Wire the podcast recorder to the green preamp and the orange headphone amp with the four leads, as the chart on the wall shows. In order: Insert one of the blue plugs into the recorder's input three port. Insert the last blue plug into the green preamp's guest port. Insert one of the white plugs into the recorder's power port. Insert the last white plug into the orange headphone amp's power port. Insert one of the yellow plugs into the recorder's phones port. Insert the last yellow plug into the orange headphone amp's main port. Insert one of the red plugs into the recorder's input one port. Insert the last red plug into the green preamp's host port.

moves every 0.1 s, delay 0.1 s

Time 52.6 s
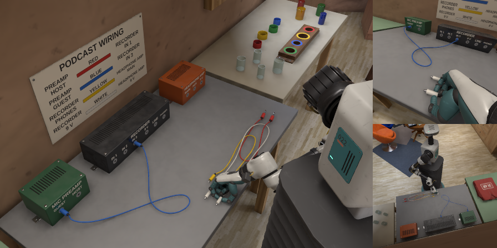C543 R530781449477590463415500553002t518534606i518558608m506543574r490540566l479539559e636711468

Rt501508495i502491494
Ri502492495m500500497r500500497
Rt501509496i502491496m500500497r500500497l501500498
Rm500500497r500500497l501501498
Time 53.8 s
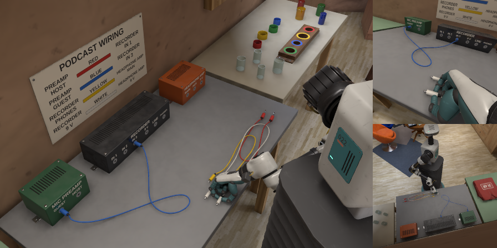C543 R530781449477590463415500553001t518535606i519556608m507544563r490541557l479541552e636711469

Ri501495497m500501499r499501499
Rt501506498i501494497r500501499
R499493498
R499483498r500502499
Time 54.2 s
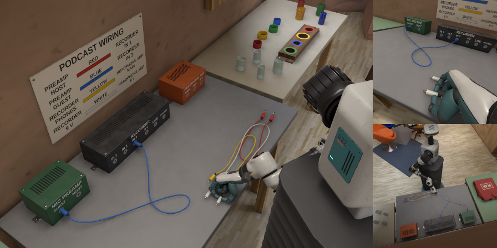C543 R530781449477590463415500553001t518535606i519556608m506545562r490542556l478542551e636711469

R492474505500505499500t501507497i501494497
R479470516499513498500i501493497
R467473526497521498500i501493496
R461479532496526499500t501508497i501492496
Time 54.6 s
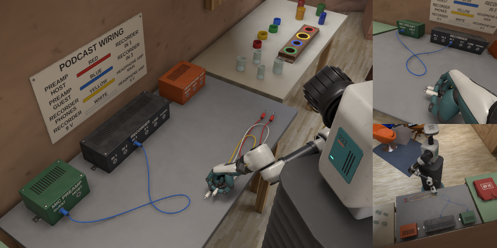C543 R521769457471589465428504569001t518535606i519556608m506545562r490543556l478542551e631710477

R459485535496528499500t501509496i501491495
R459490536496528499500t501510495
R460494538496529499500i502490494
R461498539496529499500
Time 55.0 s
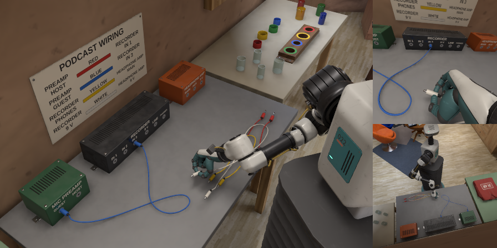C543 R504766473460587473461510591000t518535606i519556608m506545562r490543556l478542551e613713486

R462499540496529499500
R463499540496529499500
R466499540496528499500
R467499539495528499500
